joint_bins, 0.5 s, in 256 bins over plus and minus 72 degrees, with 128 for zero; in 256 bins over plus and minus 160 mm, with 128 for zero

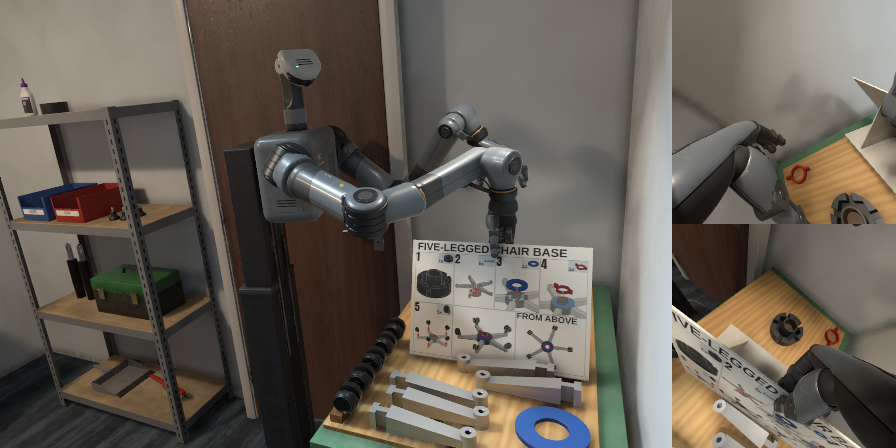R joints 57 46 -46 92 76 -96 -30, 591 -184 1108, -10 -49 -87, 15 85 -50, 0, tips 16 40 123, 24 53 125, 6 53 124, -13 41 59. L joints 46 4 -17 101 4 -107 30, 621 65 1226, 1 -2 -100, -100 3 -1, 96, tips 17 13 122, 29 -106 123, 6 -107 125, -18 -107 121. Torso joints 805. Base. Camera 538 -1354 1545, -27 92 -28, 96 25 -10

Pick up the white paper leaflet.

138 142 134 138 146 117 133 0 128 128 128 128 128 128 128 128 128 128 129 127 128 128 128 128 128 128 128 255 128 128 128 128 128 128 128 128 128 128 128 128 127 128 128 128
